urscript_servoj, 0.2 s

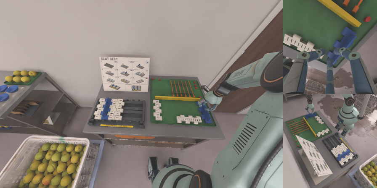R joints 29 27 104 9 42 55, 411 -225 901, 0 4 -100, -1 -100 -4, 26, tips 0 -21 147, 18 10 147, -18 10 147. Torso joints 258. Base. Head 2 53. Camera 48 213 1498, 61 2 -79, 4 -100 0
servoj([0.5008, 0.4680, 1.8238, 0.1583, 0.7369, 0.9665])
rq_move(208)
set_thumb([0.000, -0.021, 0.147])
set_index([0.018, 0.010, 0.147])
set_middle([-0.018, 0.010, 0.147])
set_torso([0.258])
set_base([0.000, 0.000, 0.0000])
set_head([0.0405, 0.9188])

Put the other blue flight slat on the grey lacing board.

servoj([0.5582, 0.5189, 1.7549, 0.1345, 0.7435, 0.9298])
set_base([0.000, 0.000, -0.0001])
